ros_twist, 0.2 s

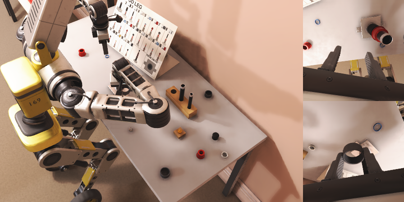R 304 -114 123, 14 24 -96, -86 51 0, 44. L 323 82 221, 1 0 -100, -37 -93 0, 55. Base. Camera -117 -929 1186, 35 51 -78, 82 -57 0

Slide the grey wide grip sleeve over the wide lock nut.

right_twist: {linear: {x: 0.041, y: 0.153, z: 0.242}, angular: {x: 0.01, y: -0.02, z: -0.48}}
right_gripper: {position: 0.044}
left_twist: {linear: {x: -0.032, y: 0.260, z: -0.050}, angular: {x: 0.01, y: 0.02, z: 1.31}}
left_gripper: {position: 0.055}
cmd_vel: {linear: {x: 0.000, y: 0.000}, angular: {z: 0.00}}
